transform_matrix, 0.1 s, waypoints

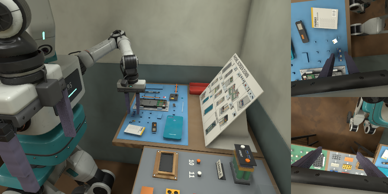R 292 -330 285, 0 0 -100, 0 100 0, 128. L 327 226 24, 0 0 -100, -100 -1 0, 36. Base. Camera 522 -582 568, -14 86 -49, 99 14 -3
right matrix: -1.000 0.001 0.000 0.292 0.001 1.000 0.001 -0.330 0.000 0.001 -1.000 0.285; gripper: 0.128
left matrix: 0.014 -1.000 -0.002 0.327 -1.000 -0.014 0.001 0.226 -0.001 0.002 -1.000 0.024; gripper: 0.036
base: 0.000 0.000 0.000

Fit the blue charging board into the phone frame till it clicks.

left matrix: 0.014 -1.000 0.000 0.327 -1.000 -0.014 0.001 0.226 -0.001 0.000 -1.000 0.020
